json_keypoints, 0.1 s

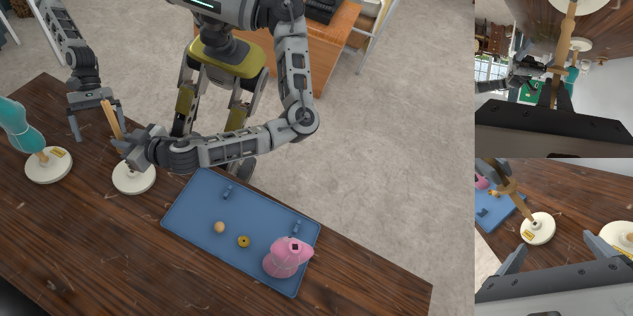R 470 -130 99, 55 54 -63, 70 -72 0, 110. L 504 -16 182, -3 -93 -36, 100 -4 0, 11. Base. Camera 794 389 794, -52 -17 -84, -43 90 8
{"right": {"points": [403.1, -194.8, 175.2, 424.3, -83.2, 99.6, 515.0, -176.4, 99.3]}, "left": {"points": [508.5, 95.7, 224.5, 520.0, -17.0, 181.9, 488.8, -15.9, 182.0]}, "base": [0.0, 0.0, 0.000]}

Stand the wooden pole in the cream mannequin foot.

{"left": {"points": [507.8, 92.6, 220.5, 513.7, -19.9, 177.9, 493.7, -19.2, 178.0]}, "base": [-0.2, 0.0, 0.000]}
